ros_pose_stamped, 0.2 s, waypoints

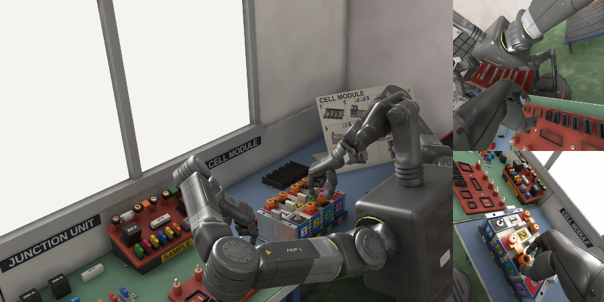R 340 -27 977, 0 0 -100, 88 47 -1, 13, tips 16 27 125, 16 67 125, 6 43 74, -10 40 66, -22 39 59. L 328 334 1004, 0 0 -100, 76 65 0, 20, tips 15 -22 124, 15 -71 126, 7 -43 74, -10 -40 66, -22 -39 59. Base. Camera -412 1020 1724, 68 -61 -41, -69 -72 -8
right_pose: {position: {x: 0.3395, y: -0.0271, z: 0.9775}, orientation: {x: -0.516, y: -0.857, z: 0.003, w: 0.001}}
right_gripper: {position: 0.0129}
right_thumb: {thumb_x: 0.0155, thumb_y: 0.0274, thumb_z: 0.1249}
right_index: {index_x: 0.0155, index_y: 0.0672, index_z: 0.1252}
right_middle: {middle_x: 0.0061, middle_y: 0.0434, middle_z: 0.0742}
right_ring: {ring_x: -0.0100, ring_y: 0.0402, ring_z: 0.0661}
right_little: {little_x: -0.0218, little_y: 0.0391, little_z: 0.0593}
left_pose: {position: {x: 0.3282, y: 0.3339, z: 1.0036}, orientation: {x: 0.420, y: 0.908, z: -0.002, w: 0.001}}
left_gripper: {position: 0.0201}
left_thumb: {thumb_x: 0.0152, thumb_y: -0.0223, thumb_z: 0.1244}
left_index: {index_x: 0.0153, index_y: -0.0714, index_z: 0.1257}
left_middle: {middle_x: 0.0066, middle_y: -0.0435, middle_z: 0.0738}
left_ring: {ring_x: -0.0101, ring_y: -0.0404, ring_z: 0.0664}
left_little: {little_x: -0.0216, little_y: -0.0387, little_z: 0.0594}
base: {forward: 0.0000, left: 0.0000, turn_left: 0.000}

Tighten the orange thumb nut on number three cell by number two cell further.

right_pose: {position: {x: 0.3395, y: -0.0266, z: 0.9776}, orientation: {x: -0.516, y: -0.857, z: 0.000, w: 0.003}}
right_gripper: {position: 0.0116}
right_thumb: {thumb_x: 0.0145, thumb_y: 0.0269, thumb_z: 0.1247}
right_index: {index_x: 0.0155, index_y: 0.0632, index_z: 0.1252}
right_middle: {middle_x: 0.0061, middle_y: 0.0436, middle_z: 0.0745}
right_ring: {ring_x: -0.0101, ring_y: 0.0402, ring_z: 0.0662}
right_little: {little_x: -0.0216, little_y: 0.0391, little_z: 0.0593}
left_pose: {position: {x: 0.3284, y: 0.3348, z: 1.0032}, orientation: {x: 0.420, y: 0.908, z: -0.003, w: 0.001}}
left_gripper: {position: 0.0202}
left_thumb: {thumb_x: 0.0153, thumb_y: -0.0224, thumb_z: 0.1245}
left_index: {index_x: 0.0153, index_y: -0.0718, index_z: 0.1258}
left_middle: {middle_x: 0.0065, middle_y: -0.0434, middle_z: 0.0739}
left_ring: {ring_x: -0.0101, ring_y: -0.0405, ring_z: 0.0664}
left_little: {little_x: -0.0211, little_y: -0.0388, little_z: 0.0588}
base: {forward: -0.0001, left: 0.0000, turn_left: 0.000}
